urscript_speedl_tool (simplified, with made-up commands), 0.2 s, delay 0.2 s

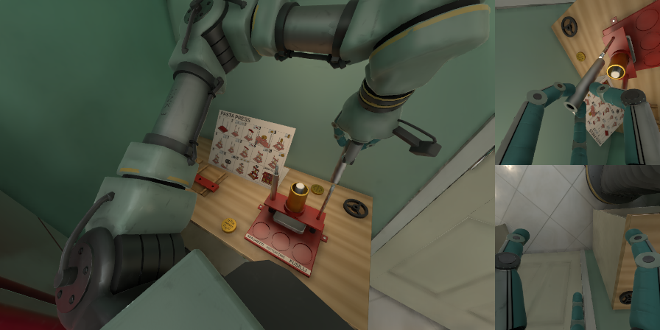R 466 406 -13, 0 100 0, -42 0 91, 142, tips 0 -82 147, 71 41 147, -71 41 147. L 235 205 318, 27 85 46, -44 53 -73, 25, tips 0 29 146, 16 -3 146, -16 -4 146. Base. Head 44 39. Camera 596, 0 64 77, 100 0 0

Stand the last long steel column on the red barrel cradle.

right: speedl(in_tool([0.000, 0.000, 0.000, 0.00, 0.00, 0.00]), a=5)
right: rq_move(0)
right: set_thumb([0.000, 0.000, 0.000])
right: set_index([0.000, 0.000, 0.000])
right: set_middle([0.000, 0.000, 0.000])
left: speedl(in_tool([0.000, 0.000, 0.000, 0.00, 0.00, 0.00]), a=5)
left: rq_move(237)
left: set_thumb([0.000, 0.000, 0.000])
left: set_index([0.000, 0.000, 0.000])
left: set_middle([0.000, 0.000, 0.000])
set_base([0.000, 0.000, 0.00])
set_head([0.00, 0.00])
